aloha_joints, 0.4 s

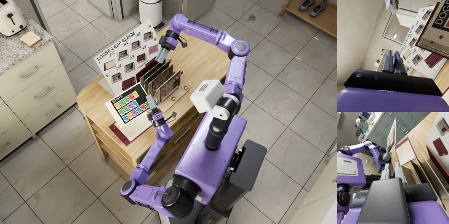R joints 141 79 42 87 9 -102 -13, 481 -352 308, 5 85 -52, 76 -37 -54, 16. L joints 46 8 88 96 122 -72 -134, 449 -183 202, 73 -51 46, 32 -34 -89, 7. Torso joints 795. Base. Camera 19 495 1453, 21 -45 -87, -88 -47 3
[0.795, 0.138, 1.532, 1.674, 2.122, -1.248, -2.339, 0.07, 2.463, 1.372, 0.726, 1.516, 0.157, -1.786, -0.225, 0.17, 0.795, 0.000, 0.000, 0.000]

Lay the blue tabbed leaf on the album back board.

[0.685, 0.166, 1.609, 1.745, 2.389, -1.213, -2.457, 0.00, 2.408, 1.450, 0.703, 1.348, 0.086, -1.929, -0.593, 0.17, 0.795, 0.000, 0.000, 0.001]
